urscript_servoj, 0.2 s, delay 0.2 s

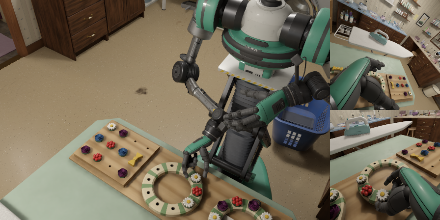R joints 20 12 -54 100 -29 -78 125, 498 4 58, 55 40 -73, 59 -81 0, 32, tips 17 14 125, 15 78 125, 7 45 68, -10 42 59, -22 41 53. L joints 27 45 -10 132 71 -65 77, 432 76 375, -2 -90 -44, -99 -3 12, 96, tips 15 12 123, 21 -106 124, 4 -106 125, -13 -107 122, -28 -104 102. Torso joints 331. Camera 1141 282 1021, -61 -39 -69, -54 84 1
servoj([0.3455, 0.2162, -0.9368, 1.7454, -0.5008, -1.3614, 2.1876]) # right
rq_move(170) # right
set_thumb([0.017, 0.014, 0.125]) # right
set_index([0.015, 0.078, 0.125]) # right
set_middle([0.007, 0.045, 0.068]) # right
set_ring([-0.010, 0.042, 0.059]) # right
set_little([-0.022, 0.041, 0.053]) # right
servoj([0.4768, 0.7938, -0.1753, 2.2960, 1.2428, -1.1381, 1.3486]) # left
rq_move(0) # left
set_thumb([0.015, 0.012, 0.123]) # left
set_index([0.021, -0.106, 0.124]) # left
set_middle([0.004, -0.106, 0.125]) # left
set_ring([-0.013, -0.107, 0.122]) # left
set_little([-0.028, -0.104, 0.102]) # left
set_torso([0.331])

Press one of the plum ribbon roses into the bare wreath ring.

servoj([0.2929, 0.3928, -0.8549, 1.9470, -0.4143, -1.3942, 2.1556]) # right
rq_move(169) # right
set_thumb([0.015, 0.014, 0.124]) # right
set_index([0.015, 0.079, 0.125]) # right
set_middle([0.006, 0.044, 0.073]) # right
set_ring([-0.010, 0.041, 0.064]) # right
set_little([-0.022, 0.040, 0.058]) # right
servoj([0.4792, 0.7936, -0.1761, 2.2971, 1.2422, -1.1395, 1.3510]) # left
